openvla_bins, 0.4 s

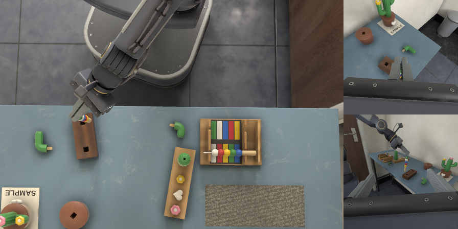R -516 -290 1207, 77 64 2, -63 75 -21, 110. L -247 1 1241, -57 57 59, -64 -76 12, 3. Base. Camera 1434, 0 -13 -99

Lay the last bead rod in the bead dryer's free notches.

128 128 128 128 128 128 255 177 132 131 144 181 141 0 128 128 128
